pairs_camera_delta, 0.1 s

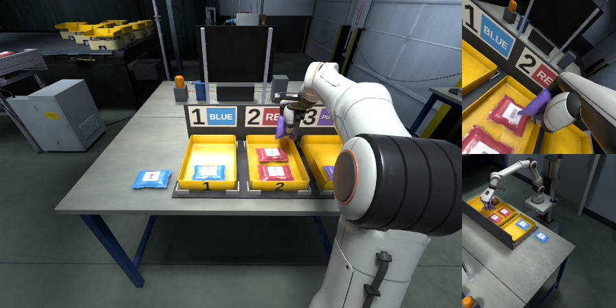R 221 -86 811, 0 79 62, -6 -62 78, 0, tips 19 51 176, 25 76 178, 10 64 88, -15 60 79, -31 60 72. Base. Head 0 38. Camera 568, 0 -79 -62

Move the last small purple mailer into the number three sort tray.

position x=+65 y=+0 z=+0 rotation rx=-0.1 ry=+1.3 rz=+0.4 thumb thumb_x=+2 thumb_y=+8 thumb_z=-2 index index_x=-1 index_y=-6 index_z=-2 middle middle_x=-1 middle_y=-1 middle_z=+2 ring ring_x=+0 ring_y=+0 ring_z=+0 little little_x=+1 little_y=-1 little_z=+0 | base forward=+0 left=+0 turn_left=+0.0 | head pan=+0.1 tilt=+0.1
